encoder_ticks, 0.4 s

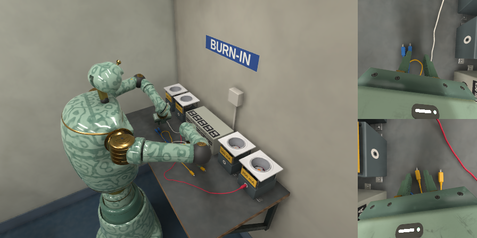R joints 91 33 -106 107 107 -124 19, 460 -229 51, 12 -48 -87, -97 -22 -1, 32. L joints 94 30 -106 116 120 -132 36, 415 202 80, 10 50 -86, 98 -18 1, 32. Torso joints 308. Base. Camera 2 -914 960, 36 73 -59, 88 -47 -5
3084,2423,838,3271,3269,641,2259,32,3122,2392,836,3370,3412,543,2463,32,308,0,0,2048

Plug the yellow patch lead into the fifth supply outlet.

3084,2423,838,3270,3269,641,2259,32,3096,2456,816,3376,3383,578,2493,32,308,0,0,2048
